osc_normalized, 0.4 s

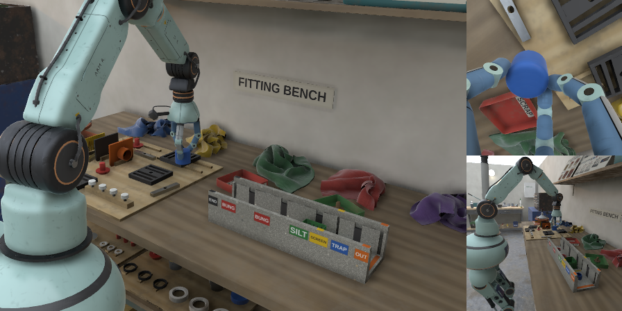R 517 136 115, 1 0 -100, 88 47 1, 31, tips 0 -49 147, 8 6 148, -9 6 147. Base. Camera -448 -729 616, 76 54 -37, 59 -81 2

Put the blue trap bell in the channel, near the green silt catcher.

[-0.098, -0.667, 0.098, -0.001, 0.000, 0.369, 0.77, 0.000, 0.000, 0.000, 0.000, 0.000, 0.000, 0.000, 0.000, 0.000, 0.000, 0.000, 0.000]
